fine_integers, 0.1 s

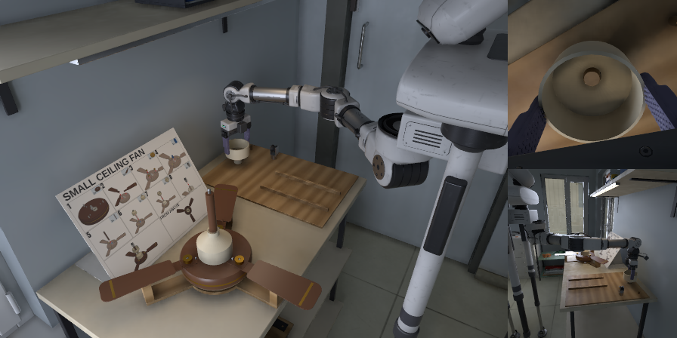R 870 -199 884, 1 -1 -100, -25 -97 0, 90. Base. Camera 102 836 1624, 46 -69 -55, -84 -54 -2
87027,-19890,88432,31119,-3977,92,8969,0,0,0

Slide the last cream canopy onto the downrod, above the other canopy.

86541,-19484,92332,31124,-3975,107,7970,4,-2,0
